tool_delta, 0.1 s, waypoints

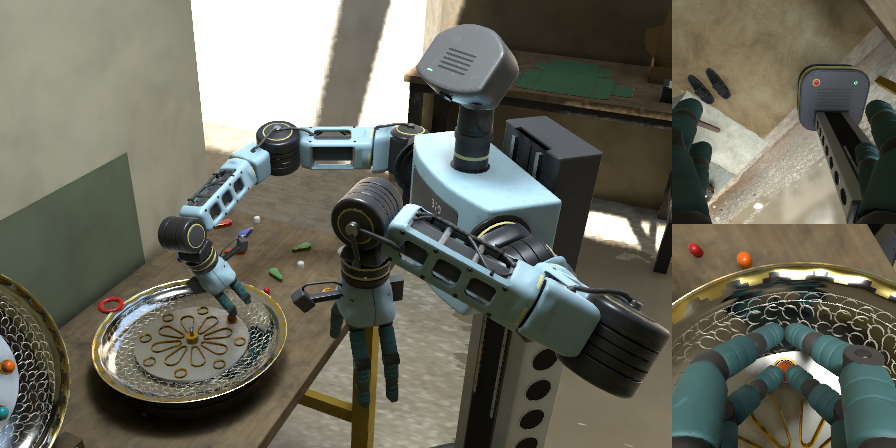R -197 818 1083, 36 90 26, 57 1 -82, 0, tips 19 -7 131, 19 8 131, -19 9 131, -19 -8 131. L 40 585 654, 0 100 0, -27 0 96, 112, tips 19 66 131, 19 -66 131, -19 -66 131, -19 66 131. Base. Camera 919, 0 50 87, 100 -1 0

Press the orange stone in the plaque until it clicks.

R497500505500500500500t500503500i500496500m500496500r500504500 L500500500500500500500 B500500500
